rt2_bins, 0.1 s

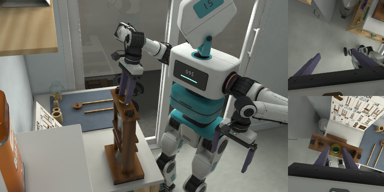R 503 -74 414, 16 -5 -98, -28 -96 1, 51. L 329 369 267, 0 0 -100, 0 -100 0, 128. Base. Camera 1129 647 1042, -60 -58 -54, -72 69 5

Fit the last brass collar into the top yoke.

0 129 127 127 128 128 128 174 128 128 128 128 128 128 0 128 128 128
